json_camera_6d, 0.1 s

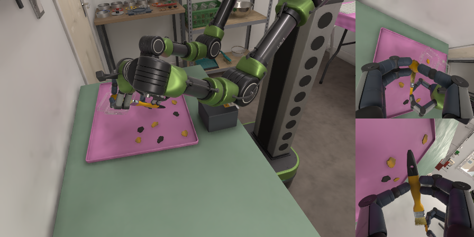R -88 -42 820, 25 91 -34, 66 -41 -63, 15, tips 0 -16 129, 12 16 130, -12 16 130. L -195 -64 692, -53 42 73, -25 -91 33, 9, tips 0 14 129, 12 -13 131, -12 -13 130. Base. Camera 1411, -7 -76 -64
{"right": {"position": [-0.088, -0.042, 0.820], "rotation": [0.709, 0.066, 0.702, 0.660, -0.415, -0.627], "gripper": 0.015, "thumb": [0.000, -0.016, 0.129], "index": [0.012, 0.016, 0.130], "middle": [-0.012, 0.016, 0.130]}, "left": {"position": [-0.195, -0.064, 0.692], "rotation": [-0.807, 0.009, -0.591, -0.255, -0.907, 0.334], "gripper": 0.009, "thumb": [0.000, 0.014, 0.129], "index": [0.012, -0.013, 0.131], "middle": [-0.012, -0.013, 0.130]}, "base": [0.000, 0.000, 0.000]}

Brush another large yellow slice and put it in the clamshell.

{"right": {"position": [-0.083, -0.040, 0.827], "rotation": [0.709, 0.065, 0.702, 0.658, -0.418, -0.626], "gripper": 0.000, "thumb": [0.000, -0.005, 0.123], "index": [0.012, 0.006, 0.125], "middle": [-0.012, 0.007, 0.126]}, "left": {"position": [-0.195, -0.065, 0.692], "rotation": [-0.807, 0.009, -0.591, -0.255, -0.907, 0.335], "gripper": 0.000, "thumb": [0.000, 0.009, 0.126], "index": [0.012, -0.010, 0.129], "middle": [-0.012, -0.009, 0.129]}, "base": [0.000, 0.000, 0.000]}
